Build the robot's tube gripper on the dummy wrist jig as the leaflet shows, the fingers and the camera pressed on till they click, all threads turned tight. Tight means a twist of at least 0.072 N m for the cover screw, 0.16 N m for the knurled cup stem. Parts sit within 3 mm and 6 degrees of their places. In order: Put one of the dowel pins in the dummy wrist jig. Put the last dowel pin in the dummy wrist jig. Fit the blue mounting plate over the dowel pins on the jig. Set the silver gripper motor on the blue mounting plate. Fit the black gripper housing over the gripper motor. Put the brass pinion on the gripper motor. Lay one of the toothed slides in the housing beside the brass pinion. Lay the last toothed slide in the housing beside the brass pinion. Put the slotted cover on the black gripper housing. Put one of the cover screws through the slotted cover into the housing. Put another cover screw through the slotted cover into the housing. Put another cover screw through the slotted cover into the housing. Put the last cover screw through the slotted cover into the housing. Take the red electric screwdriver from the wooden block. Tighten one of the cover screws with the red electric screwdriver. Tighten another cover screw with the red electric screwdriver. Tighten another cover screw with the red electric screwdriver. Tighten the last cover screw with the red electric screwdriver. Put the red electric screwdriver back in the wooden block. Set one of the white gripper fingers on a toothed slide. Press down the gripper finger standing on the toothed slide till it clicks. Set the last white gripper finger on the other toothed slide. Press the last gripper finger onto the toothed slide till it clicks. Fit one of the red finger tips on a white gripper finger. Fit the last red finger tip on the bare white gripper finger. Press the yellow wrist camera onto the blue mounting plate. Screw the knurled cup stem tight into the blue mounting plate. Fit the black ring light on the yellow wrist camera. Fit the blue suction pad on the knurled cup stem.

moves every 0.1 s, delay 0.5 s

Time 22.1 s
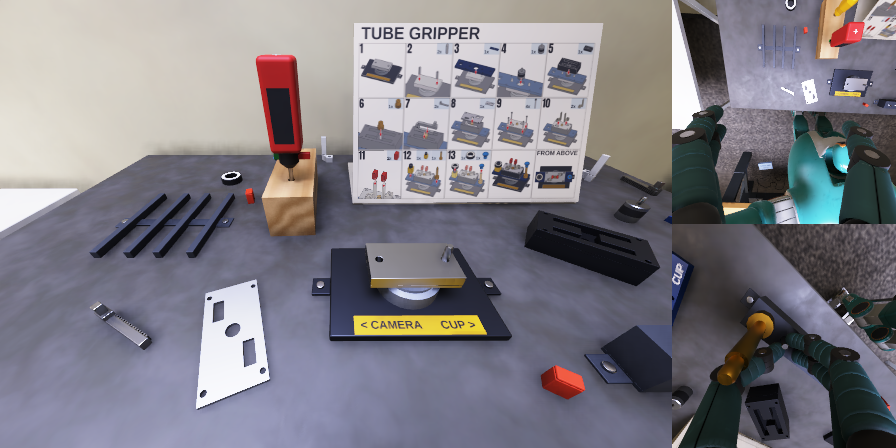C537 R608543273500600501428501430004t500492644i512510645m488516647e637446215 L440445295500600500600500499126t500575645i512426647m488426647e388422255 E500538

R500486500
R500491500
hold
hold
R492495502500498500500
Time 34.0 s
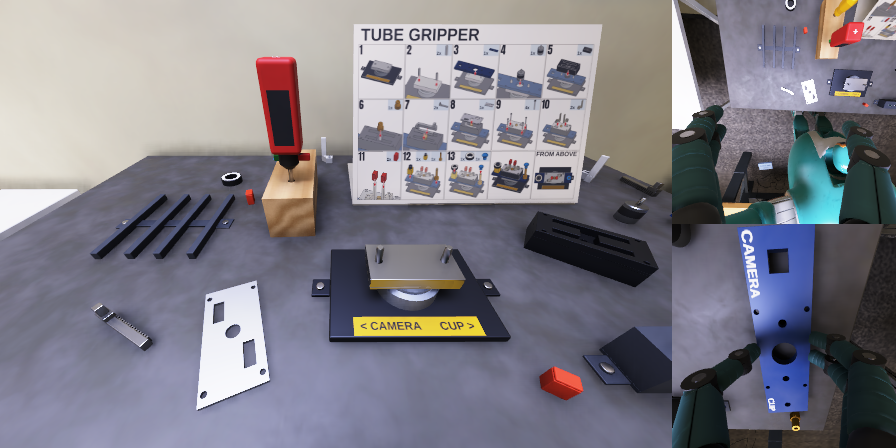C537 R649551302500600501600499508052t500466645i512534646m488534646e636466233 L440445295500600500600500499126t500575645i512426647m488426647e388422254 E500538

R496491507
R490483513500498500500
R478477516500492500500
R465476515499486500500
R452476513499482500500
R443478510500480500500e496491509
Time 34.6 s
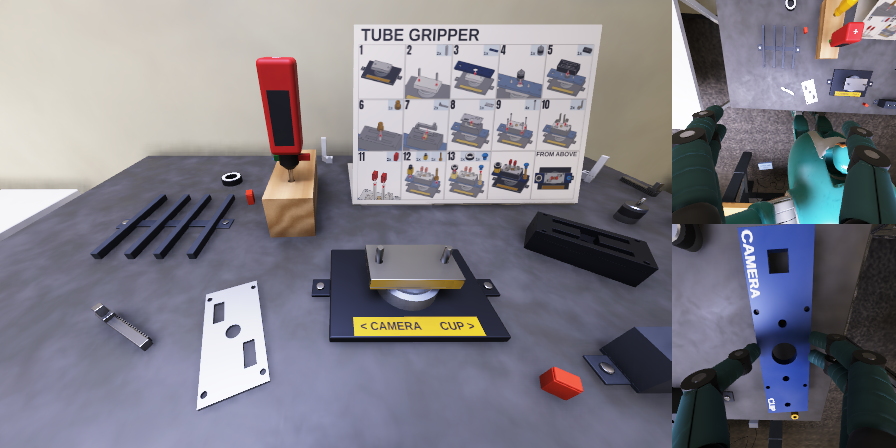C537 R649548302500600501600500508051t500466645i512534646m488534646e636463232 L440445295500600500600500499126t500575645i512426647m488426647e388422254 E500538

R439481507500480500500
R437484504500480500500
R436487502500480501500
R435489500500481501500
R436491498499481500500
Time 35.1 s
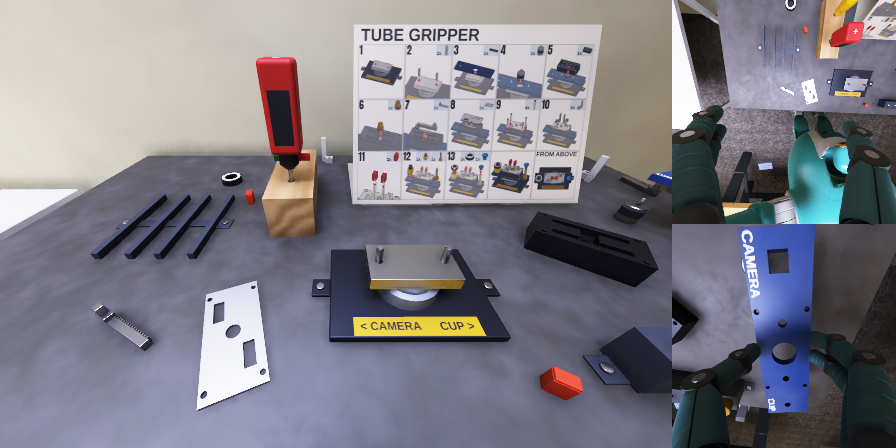C537 R634537309500600500596500527051t500466645i512534646m488534646e634461236 L440445295500600500600500499126t500575645i512426647m488426647e388422254 E500538

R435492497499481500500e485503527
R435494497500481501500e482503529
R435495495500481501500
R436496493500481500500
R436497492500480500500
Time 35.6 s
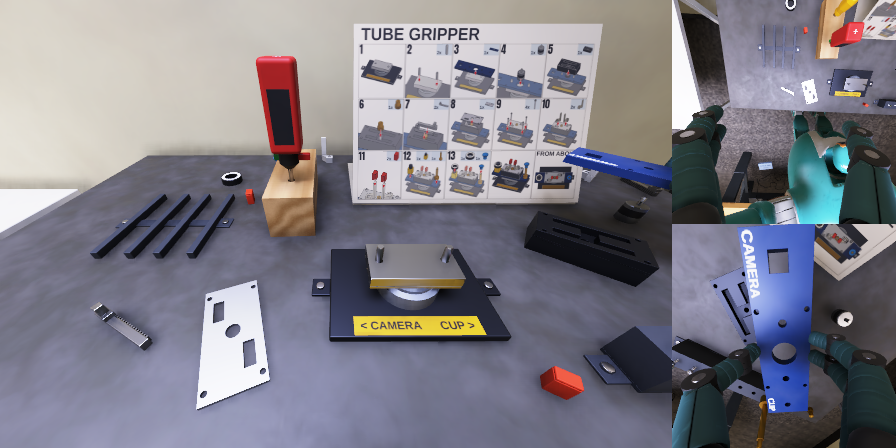C537 R599528312501600501579499561051t500466645i512534646m488534646e631460244 L440445295500600500600500499126t500575645i512426647m488426647e388422254 E500538

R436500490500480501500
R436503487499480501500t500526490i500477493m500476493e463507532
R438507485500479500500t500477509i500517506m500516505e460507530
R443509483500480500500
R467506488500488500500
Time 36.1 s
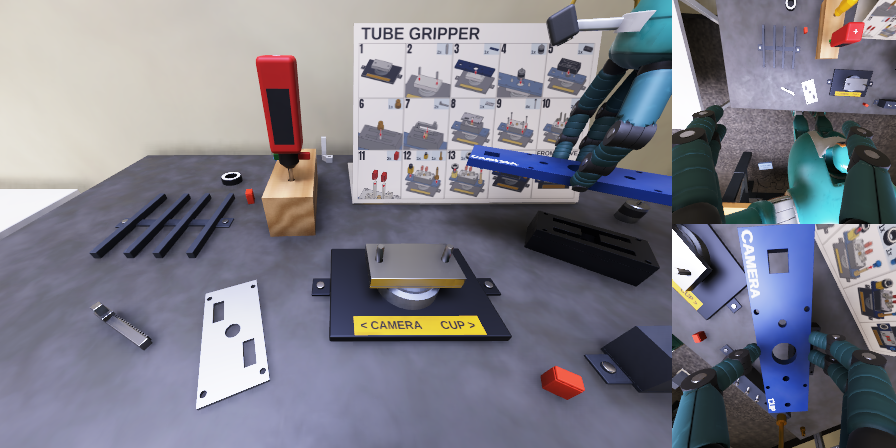C537 R563525310501600501552499586051t500466645i512534646m488534646e620464261 L440445295500600500600500499126t500575645i512426647m488426647e388422255 E500538

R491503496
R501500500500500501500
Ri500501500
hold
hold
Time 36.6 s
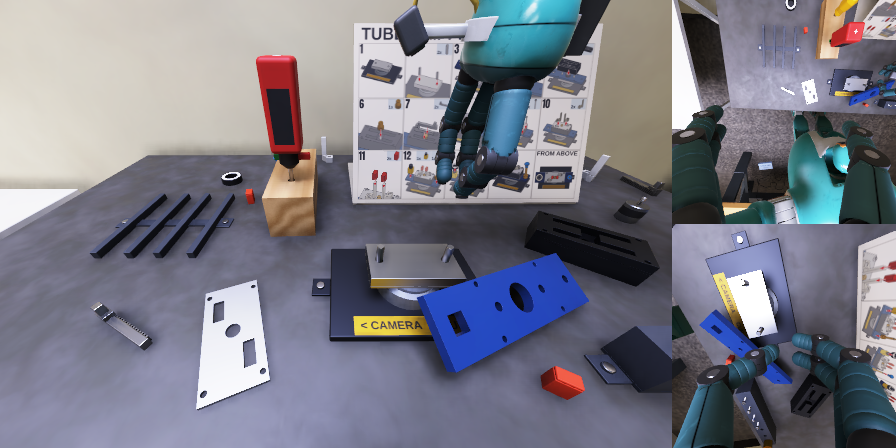C537 R528527302501600501515499599026t500479643i512522645m488522645e599468278 L440445295500600500600500499126t500575645i512426647m488426647e388422255 E500538

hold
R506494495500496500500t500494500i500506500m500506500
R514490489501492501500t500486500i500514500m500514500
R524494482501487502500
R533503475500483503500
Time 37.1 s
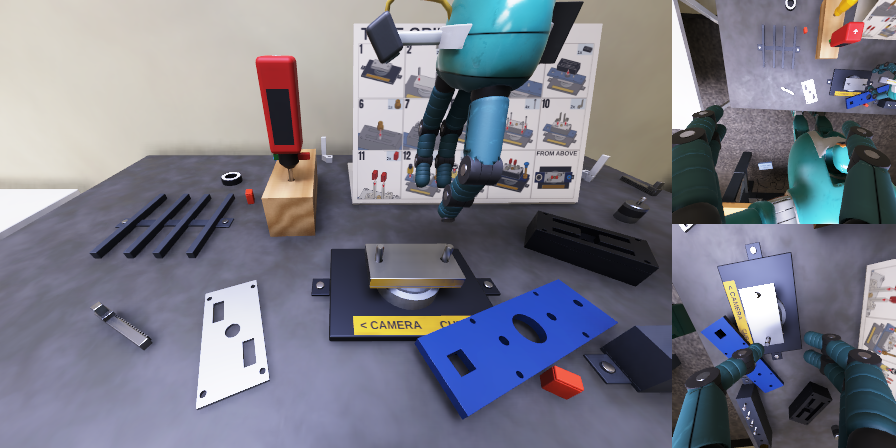C537 R526528301500600501512499599044t500469645i512530647m488530646e598469279 L440445295500600500600500499126t500575645i512426647m488426647e388422255 E500538

R540512470500481504500
R541520469500480504500
R534525474500483503500
R524527481500487502500
R513524490500492501500
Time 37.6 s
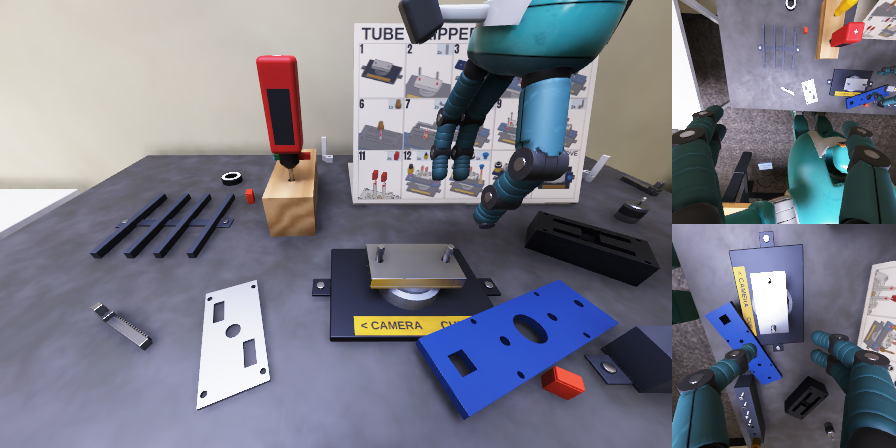C537 R532525297499600502500498600065t500458646i512540647m488540647e605467275 L440445295500600500600500499126t500575645i512426647m488426647e388422254 E500538

R505518496
R502511499499499500500
hold
hold
hold
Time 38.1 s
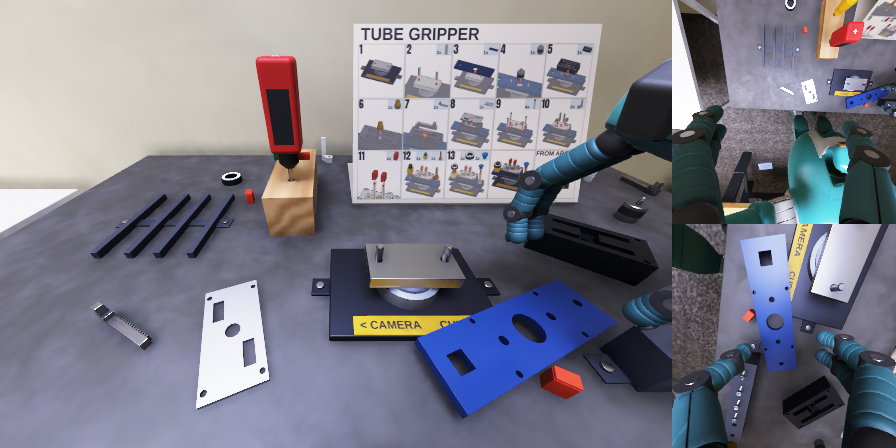C537 R551536282492600502468496595071t500455645i512544647m488544646e625469255 L440445295500600500600500499126t500575645i512426647m488426647e388422255 E500538

R500507501501501500500
R500516501
R500522500
R500523500
R500519500
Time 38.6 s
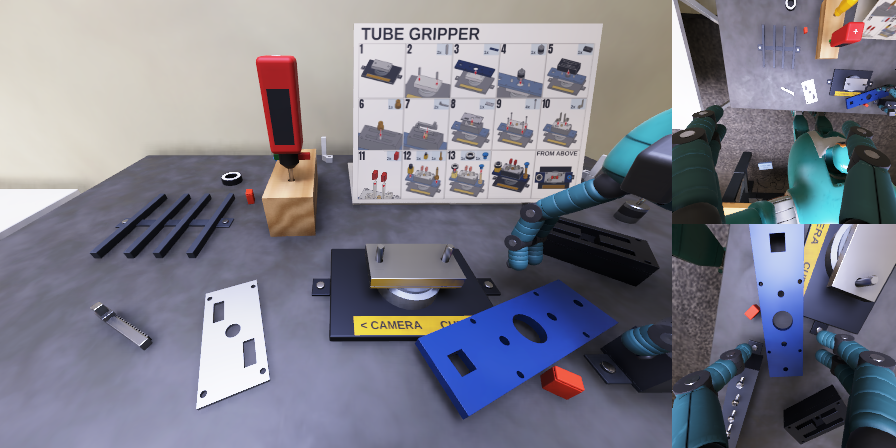C537 R552542281491600500465497593071t500455645i512544647m488544646e626471253 L440445295500600500600500499126t500575645i512426647m488426647e388422255 E500538

R500513500
R500507500
hold
hold
hold
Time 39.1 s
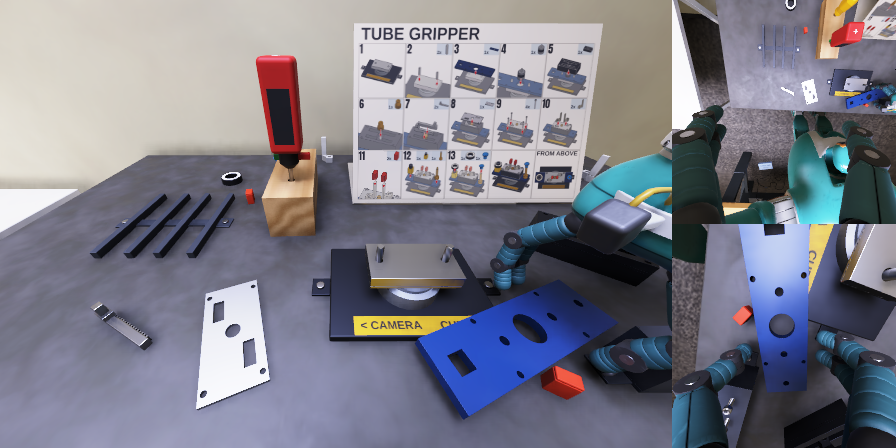C537 R552551281492600501465496594071t500455645i512544647m488544646e625476253 L440445295500600500600500499126t500575645i512426647m488426647e388422255 E500538

Rt500509500i500492500m500492500
Rt500512500i500488500m500488500
Rt500512500i500488500m500488500
Rt500504500i500497500m500497500
Rt500513497i500491498m500491498
Rt500526493i500482496m500482496
Rt500532489i500476494m500476494
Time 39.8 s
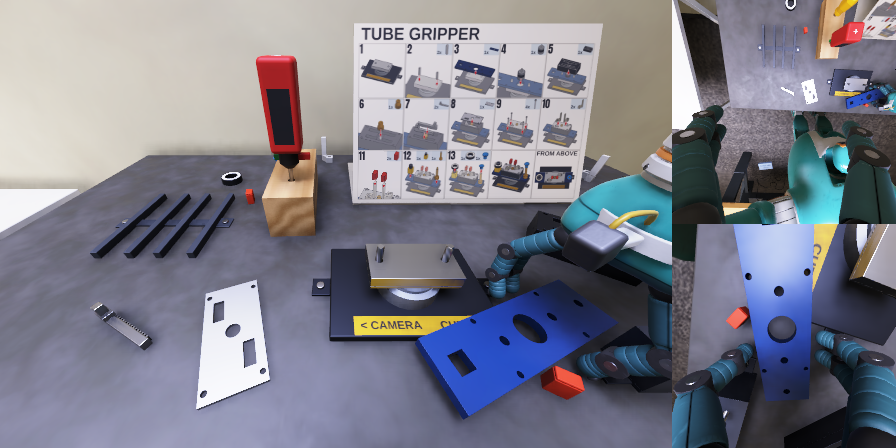C537 R552554281491600501465496594064t500459646i512540647m488540647e625478253 L440445295500600500600500499126t500575645i512426647m488426647e388422255 E500538

Ri500477494
Rt500533488i500473493m500473493
hold
hold
hold
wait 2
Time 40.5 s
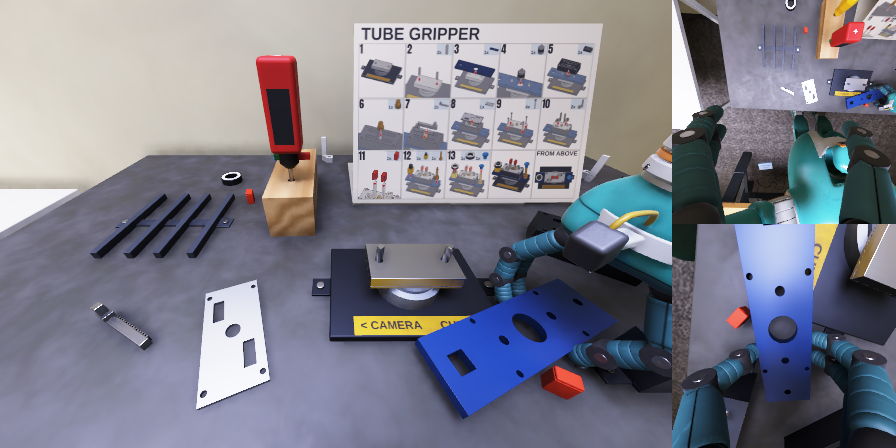C537 R552554281491600501465496594052t500466645i512534647m488535646e625478253 L440445295500600500600500499126t500575645i512426647m488426647e388422255 E500538

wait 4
R500498500
R500494500
R500490500e501490501
R500486500
R500482500500500501500
R499479500
R499479501
R500481501
R500486501
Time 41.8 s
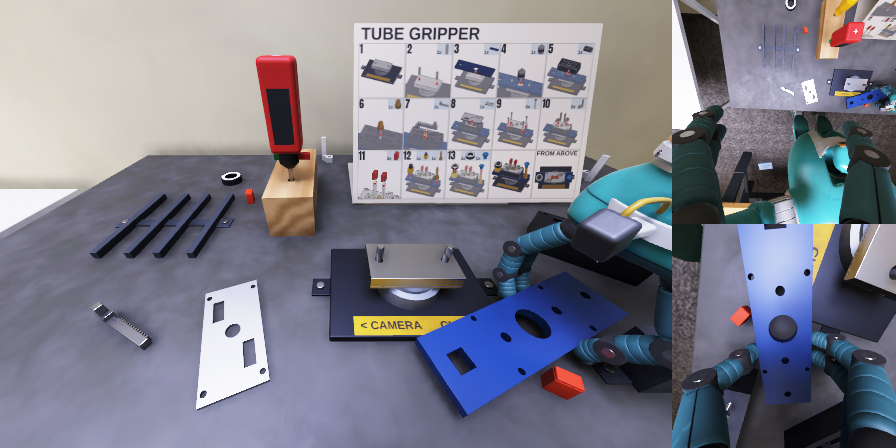C537 R552551281492600502465496594052t500466645i512534647m488535646e625476254 L440445295500600500600500499126t500575645i512426647m488426647e388422255 E500538

hold
hold
hold
R497497501502498501500 L501504500500500497500t500492500i500509500m500509500
R495494502504496502500 L503509500500500494500t500488500i500512500m500512500e492503493
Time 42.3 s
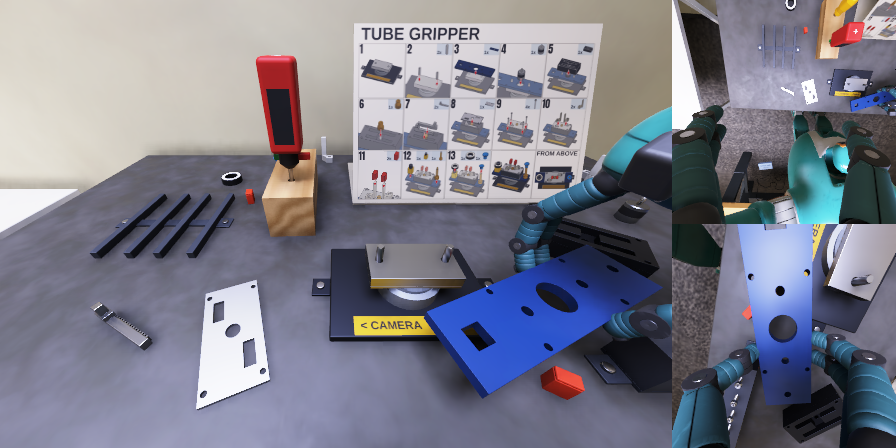C537 R552541282491600502465495594052t500466645i512534647m488535646e626470253 L440445295500600500600500499126t500575645i512426647m488426647e388422255 E500538

R493492503506495503500 L503513500500500492500t500489500i500511500m500511500e490503490
R493492504507494503500 L503514501500500491500t500491500i500511500m500511500e489505490
R492491504507493503500 L504516501500500490500t500493500i500511500m500511500
R491491504508493504500 L505518501500500489500t500494500i500511500m500511500
R490490504509493505500 L506519501500500488500t500494500i500511500m500511500
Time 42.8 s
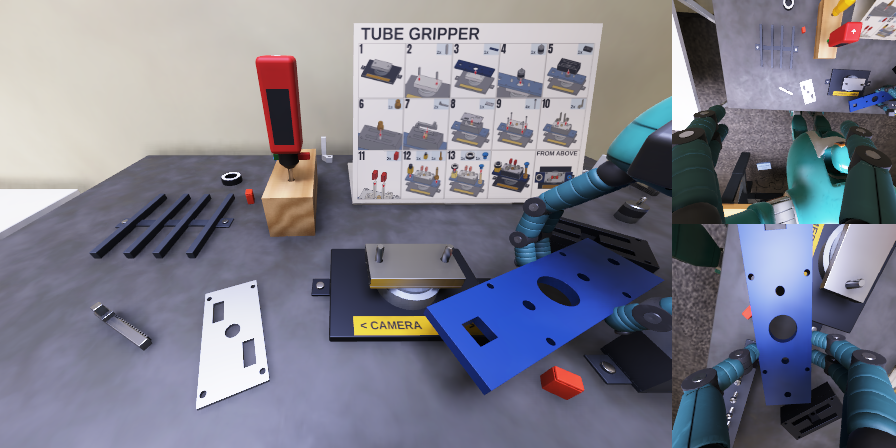C537 R551539282490599503463493593052t500466645i512534647m488535646e626470253 L440446295503600500600497499123t500571646i512431647m488431647e387422254 E500538

R489490505509492506500 L506520501500500487500t500494500i500504500m500504500
R489490505509491506500 L507522500500500486500t500493500i500504500m500504500
R489489505509491507500 L508523501500500486500t500496500i500500499m500500499
R488489506510491508500 L509524501500500485500t500495500i500508499m500508499
R488489507510490508500 L509525501500500485500t500500499i500501500m500501500
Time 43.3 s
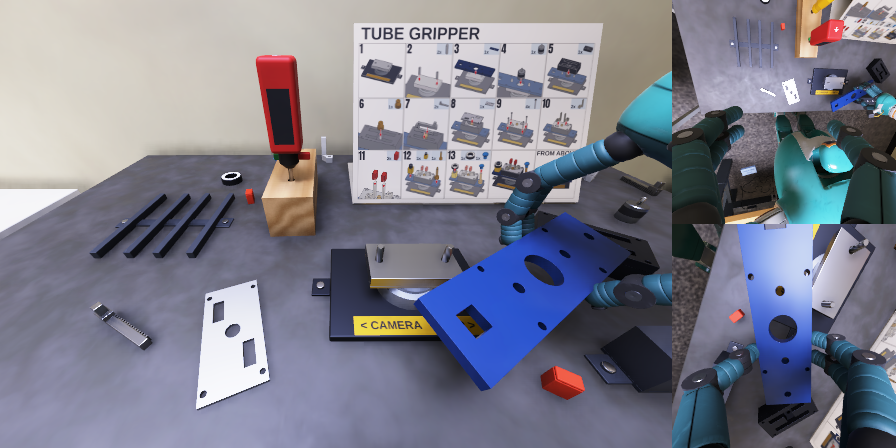C537 R547535285483597516453478586052t500466645i512534647m488535646e627468252 L443455296522598500598478499092t500557646i512448647m488448647e381426249 E500538

R487489506510490508500 L510526501500500484500t500499499i500502500m500502500
R487489507510490509500 L512527501500500483500t500498499i500498500m500498500
R487491507509489510500 L513527501500500484500t500497500
R487492508509489511500 L515528501500500484500
R486492508509489512500 L516528502500499483500
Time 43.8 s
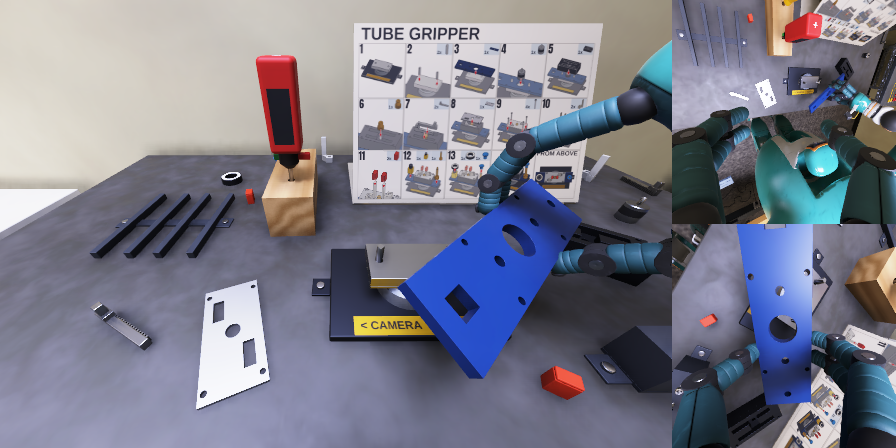C537 R540529288467590529444457571052t500466645i512534647m488535646e629467248 L448468296547588500588453499077t500550646i512456646m488455646e373434244 E500538

R486492508509489512500 L516527502500499483500
R486493507508489512500 L517527501500500484500
R486495507507489512500 L519528501500500484500
R486496507506488513500 L520527502500500484500
R486497508506489513500 L519526502500500485500
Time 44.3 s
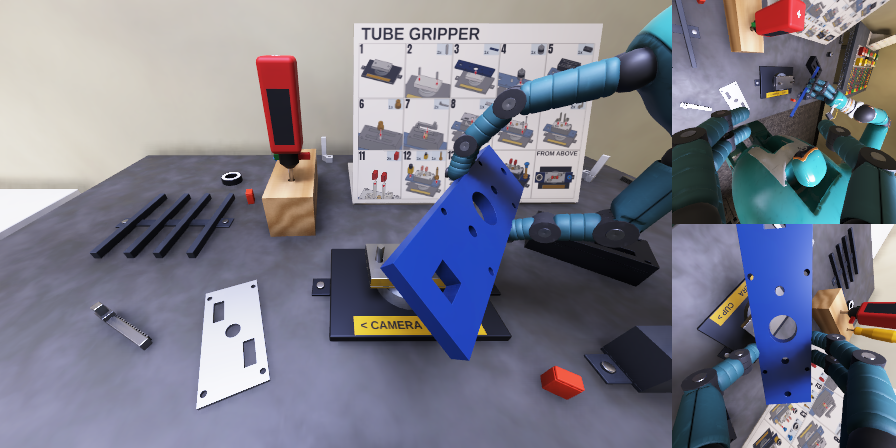C537 R532524293446576536441435548051t500466645i512534647m488535646e632467243 L457483297571570499570429499076t500547645i512454646m488454646e368442239 E500538

R487497509506490512500 L519524501500500486500
R488498507505490511500 L518522500500500487500
R488498507505490512500 L518522500500500487500
R487499507504490513500 L518522501500499487500
R487499507503490513500 L518521501500499488500e508537508
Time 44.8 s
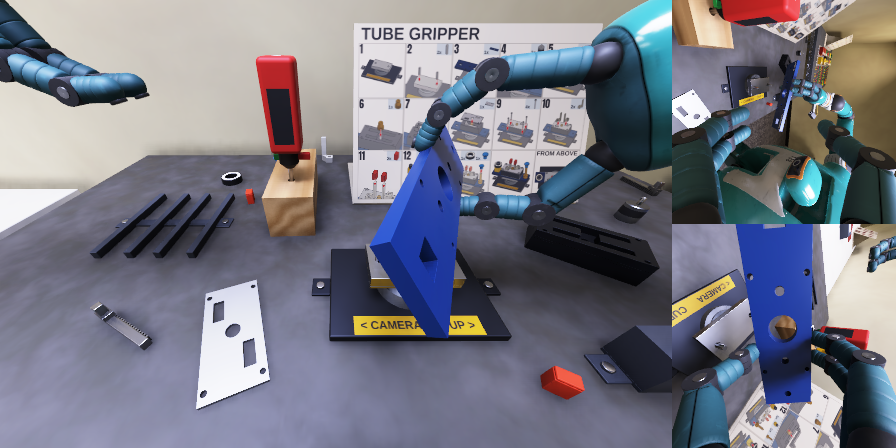C537 R524521297423555531451417526051t500466645i512534647m488535646e632470242 L467497297589545499545411499075t500547645i512454646m488454646e367454242 E500538

R488499507503491512500 L517520501501500489500e509535507
R488500507503491511500 L516518500500500489500
R488501507502492511500 L515516500500500490500
R489500506501493511500 L513514501500500492500
R491500505501493510500 L511512501500500493500
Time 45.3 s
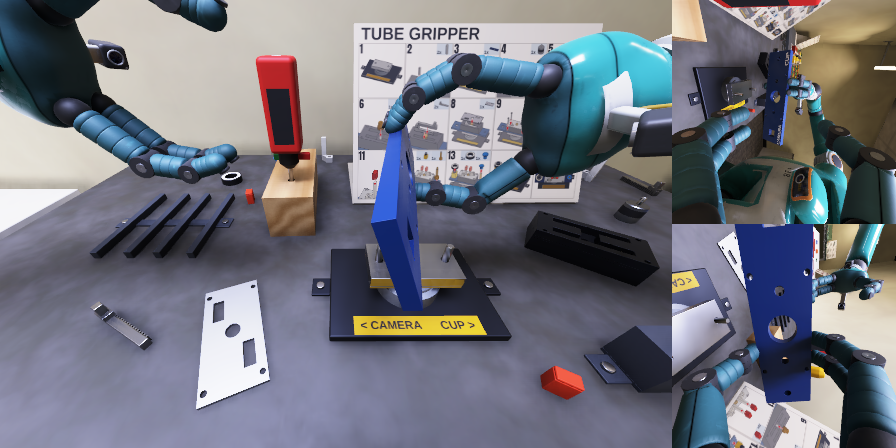C537 R516520301408534519468406510051t500466645i512534647m488535646e629487243 L478509298598521499521402500075t500547645i512454646m488454646e369473248 E500538

R491500505500493509500 L507508500500500496500
R491501505500494508500
R492501505500495507500
R494501504500496505500
R496500502500497503500
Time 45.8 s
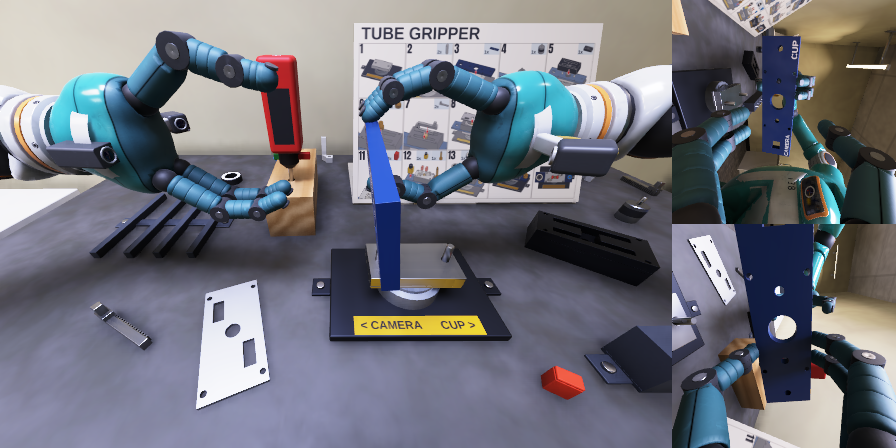C537 R510519305401513505487401502051t500466645i512534647m488535646e618509245 L486518298600503499503400500075t500547645i512454646m488454646e375492251 E500538

L501500500
hold
hold
L506501497500498499500
L512503495501495499500
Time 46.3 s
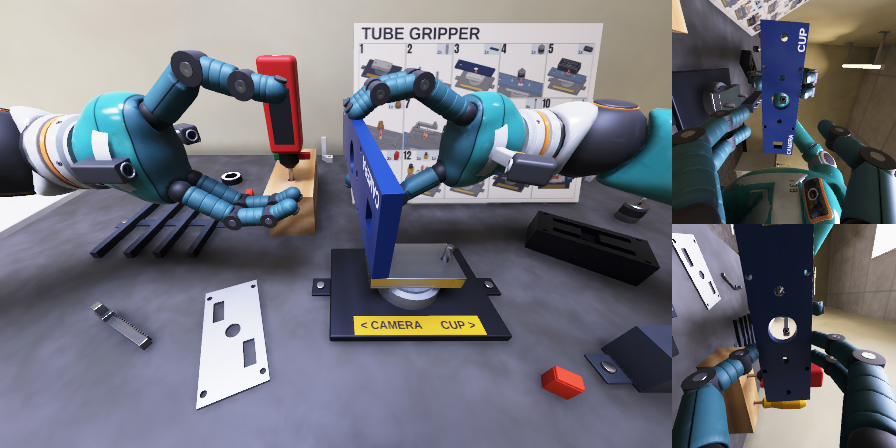C537 R506520307400500495500400501051t500466645i512534647m488535646e608518248 L487519298600500499500400500075t500547645i512454646m488454646e377496251 E500538

L518503495501495500500
L522502497501496500500
L522502499
L519501500500499500500
L515500501
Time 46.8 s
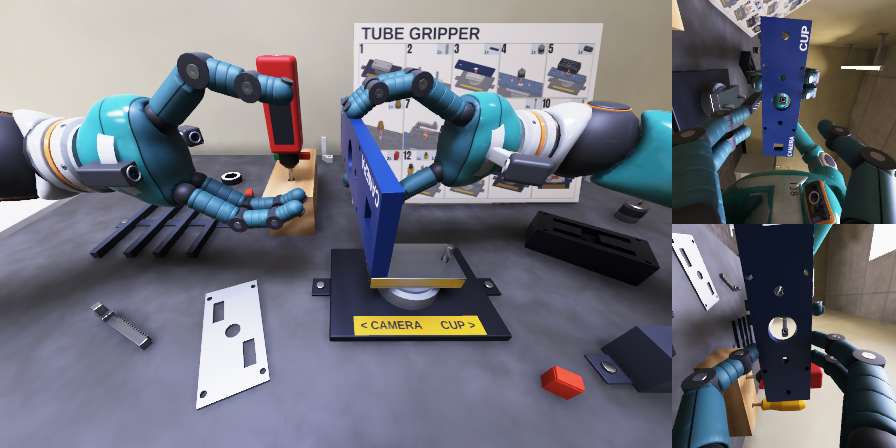C537 R506520307400500494500400501051t500466645i512534647m488535646e607518249 L489519297600500501500400500075t500547645i512454646m488454646e377497250 E500538

L511500500
L507500500
L505500500
L503500500
hold
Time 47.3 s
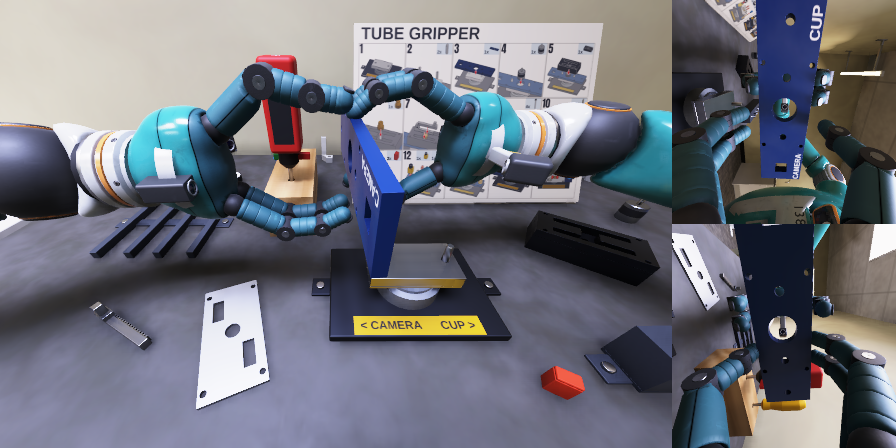C537 R506520307400500494500400501051t500466645i512534647m488535646e607518249 L500520296600499506499400498075t500547645i512454646m488454646e381503252 E500538

hold
Lt500497500i500505500m500505500
Lt500489500i500512500m500512500
L500501500t500488500i500512500m500512500
Lt500488500i500512500m500512500
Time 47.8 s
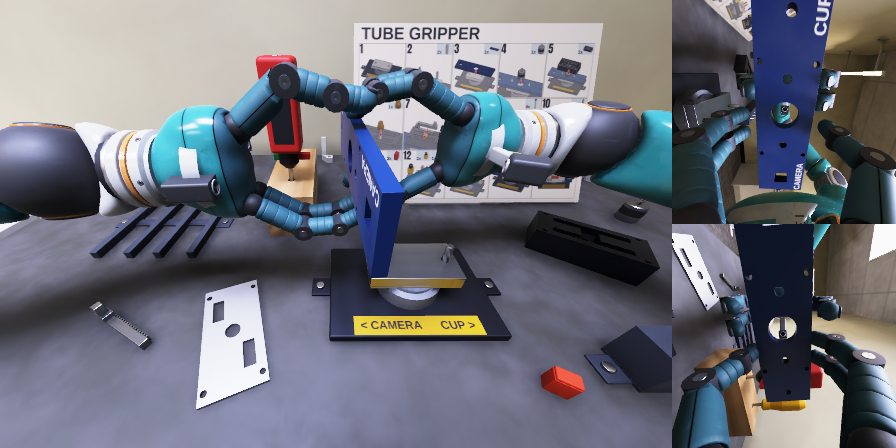C537 R506520307400500494500400501051t500466645i512534647m488535646e607518249 L503520297600499506500400498075t500547645i512454646m488454646e383504254 E500538

Lt500497500i500503500m500503500
Lt500485497i500510498m500510498
Lt500473492i500519496m500519496
Lt500467489i500524494m500524494
Lt500469489
Lt500467489i500527493m500527493
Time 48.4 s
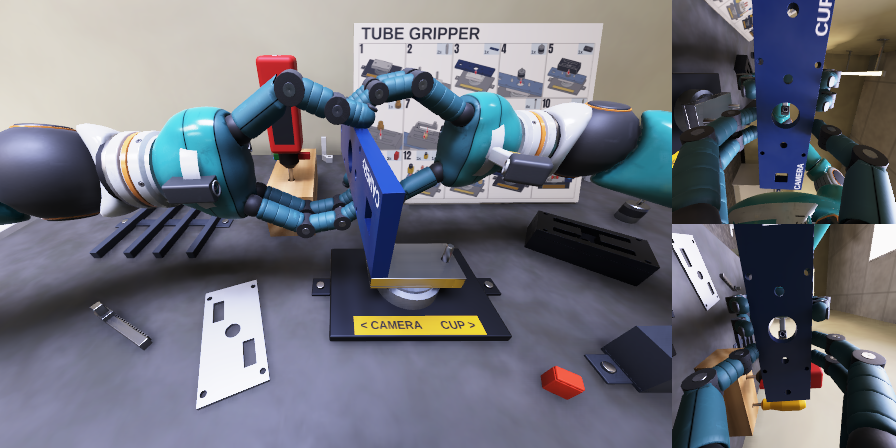C537 R506520307400500494500400501051t500466645i512534647m488535646e607518249 L503521297600499506500400498055t500537646i512465646m488465647e384504254 E500538

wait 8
R500500500t500517496i500486497m500486497
Rt500501500i500499500m500499500
Rt500499500i500501500m500501500
Rt500498500i500503500m500503500
Rt500498500i500504500m500504500 L500499500500500500500
Rt500494500i500508500m500508500
R500500500t500493500m500506500
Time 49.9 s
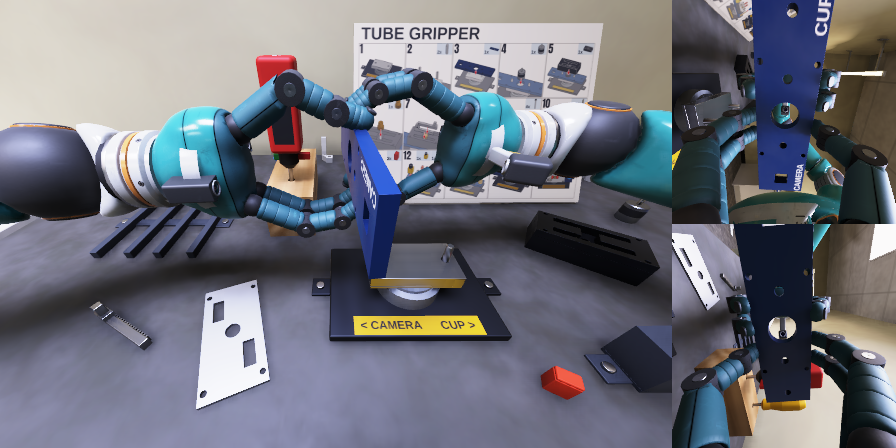C537 R506520307400500494500400501052t500465645i512534647m488535646e607518249 L503521297600500506500400498051t500535645i512466646m488466646e384504254 E500538

hold
Rt500498500
hold
hold
hold
